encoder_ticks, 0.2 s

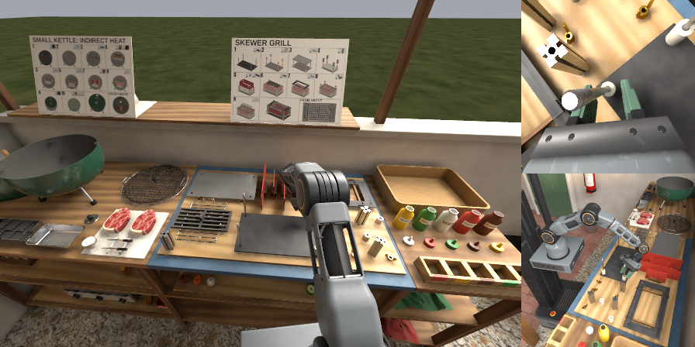R joints 1 54 75 -29 79 -37, 545 -96 68, -40 -48 -78, -76 65 -1, 40. Torso joints 460. Base. Camera 25 158 718, 77 -7 -63, -9 -100 0
2056,2665,2896,1714,2952,1624,40,460,0,0,2048

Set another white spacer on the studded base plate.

2032,2648,2828,1725,3031,1592,35,460,0,0,2048
